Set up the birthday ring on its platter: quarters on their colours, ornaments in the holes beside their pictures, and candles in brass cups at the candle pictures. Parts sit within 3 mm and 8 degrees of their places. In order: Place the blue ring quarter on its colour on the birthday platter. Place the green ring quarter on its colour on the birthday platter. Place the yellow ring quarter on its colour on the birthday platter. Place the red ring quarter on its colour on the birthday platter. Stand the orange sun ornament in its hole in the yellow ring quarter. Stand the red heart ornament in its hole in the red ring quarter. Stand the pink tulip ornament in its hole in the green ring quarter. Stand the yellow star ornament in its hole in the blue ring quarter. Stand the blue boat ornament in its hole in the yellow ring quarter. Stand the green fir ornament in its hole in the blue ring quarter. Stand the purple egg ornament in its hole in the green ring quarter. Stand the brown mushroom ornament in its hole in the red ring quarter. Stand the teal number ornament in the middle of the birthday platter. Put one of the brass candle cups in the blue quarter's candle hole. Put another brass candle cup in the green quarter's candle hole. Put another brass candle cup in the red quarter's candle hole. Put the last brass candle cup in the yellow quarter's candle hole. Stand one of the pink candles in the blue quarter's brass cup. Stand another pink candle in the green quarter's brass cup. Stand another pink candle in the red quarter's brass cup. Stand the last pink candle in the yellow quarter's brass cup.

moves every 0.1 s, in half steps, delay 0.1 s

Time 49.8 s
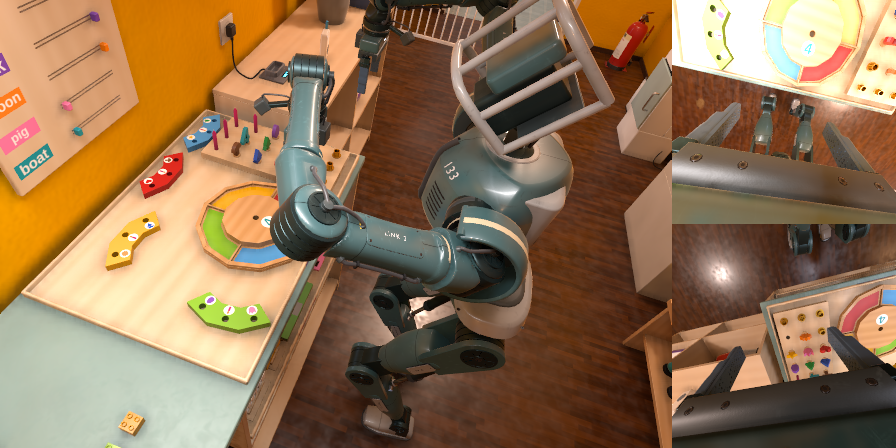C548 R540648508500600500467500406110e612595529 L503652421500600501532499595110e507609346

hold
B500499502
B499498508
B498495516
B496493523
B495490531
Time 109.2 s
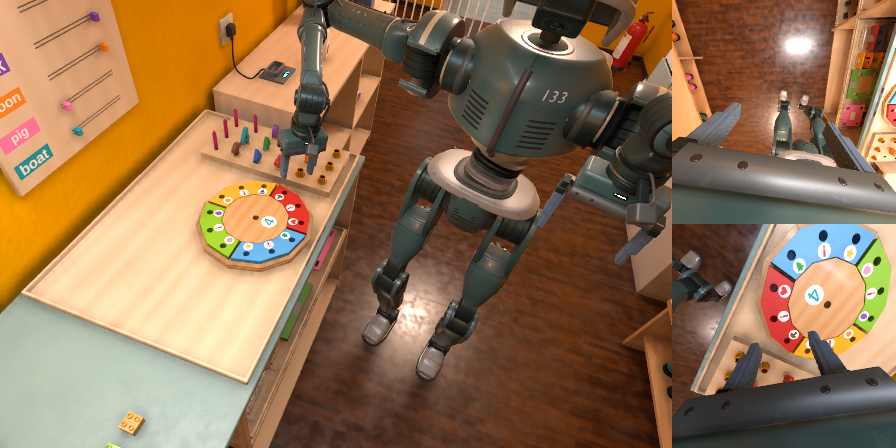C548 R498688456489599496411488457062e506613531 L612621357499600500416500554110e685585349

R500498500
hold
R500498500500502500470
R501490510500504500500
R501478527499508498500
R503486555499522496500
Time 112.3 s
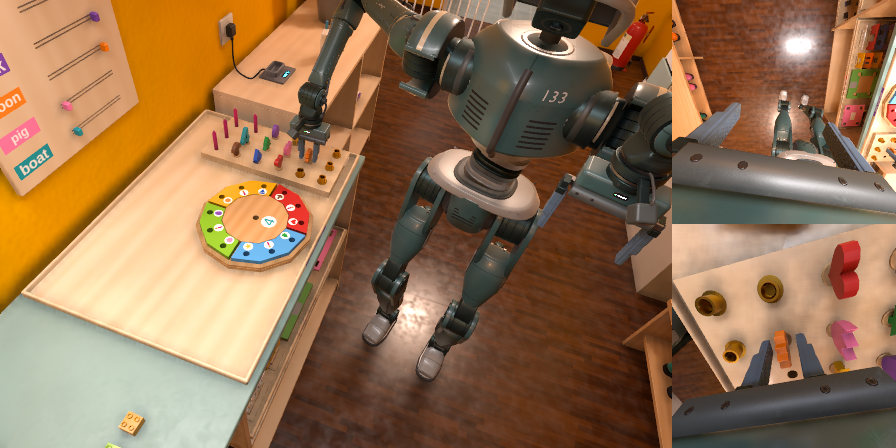C548 R504717507500600499406500533032e533608551 L612621357499600500416500554110e685585349

hold
hold
hold
hold
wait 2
R500472500
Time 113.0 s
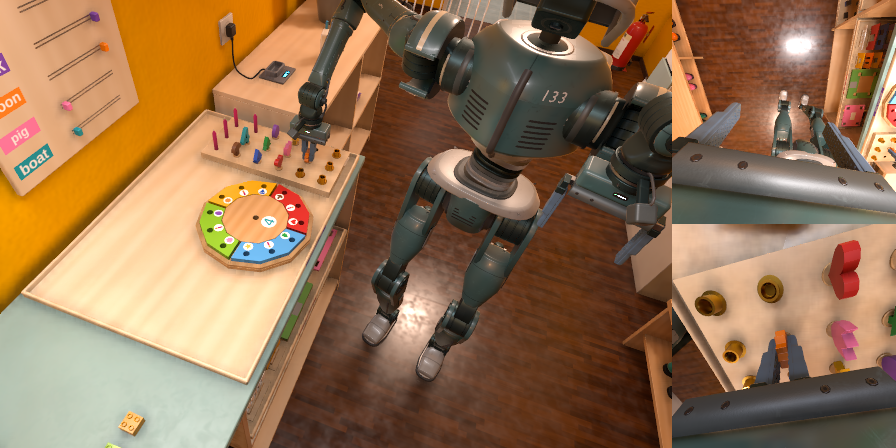C548 R504717507500600499406500533011e533608551 L612621357499600500416500554110e685585349

R498444499e535476515
R492428492e537476514
R481424483
R460438470
R441458454
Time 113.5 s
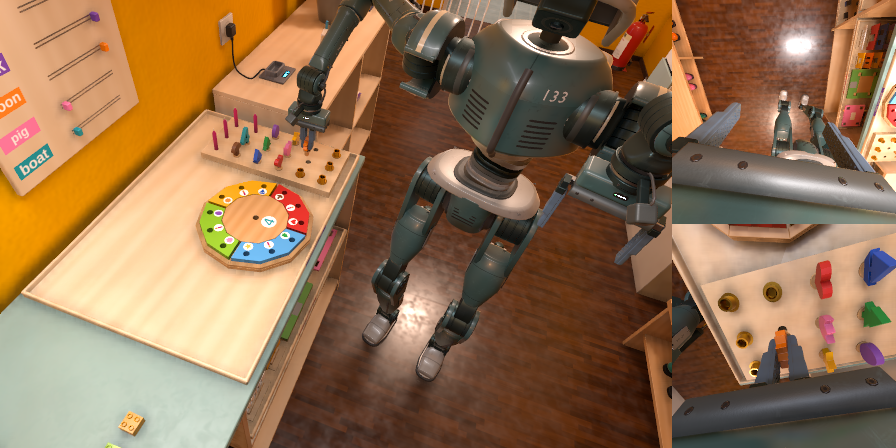C548 R502703505500600499406500533011e539603553 L612621357499600500416500554110e685585349

R425478442e435520475
R417490434e421530462
R414494433e419526454
R414496433e420522446
R416496432e425520442
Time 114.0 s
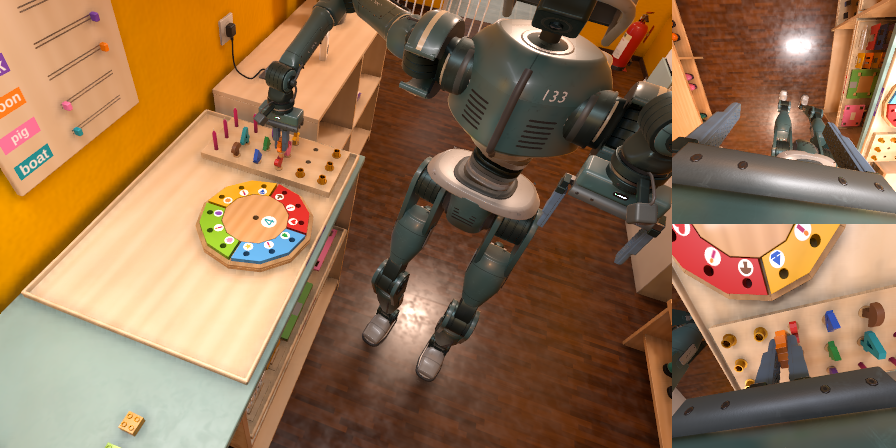C548 R482696490501600499406501533011e521608545 L612621357499600500416500554110e685585349

R416496432
R416496432
R414496433501500502500
R414500433
R422508437
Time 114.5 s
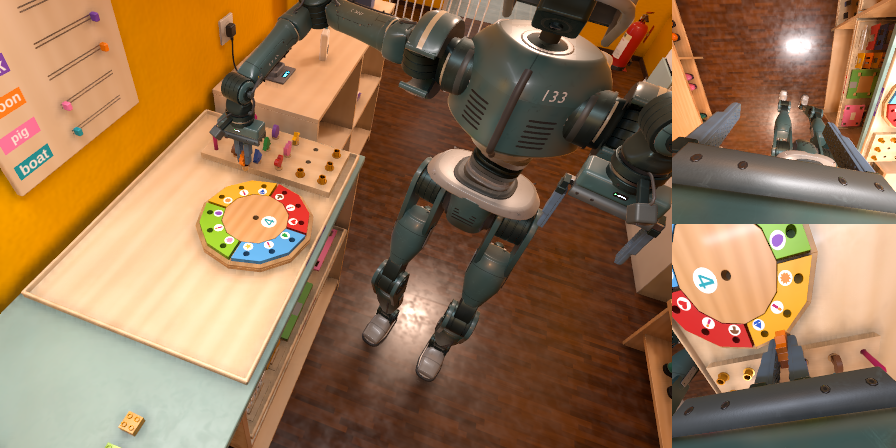C548 R459695471501600499406501533011e502613526 L612621357499600500416500554110e685585349

R444530456
R469546478
R488536495
hold
hold
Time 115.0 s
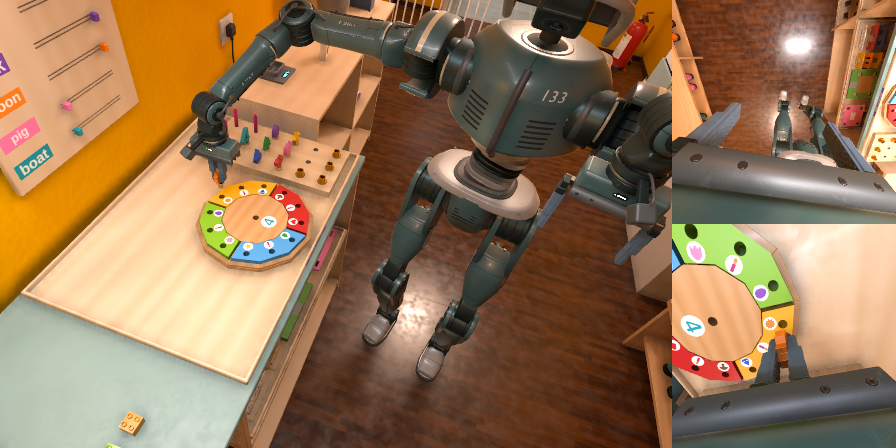C548 R447702461501600499406501533011e494616511 L612621357499600500416500554110e685585349

hold
R501516496
R502532491
R502534491501500502500
R499528498
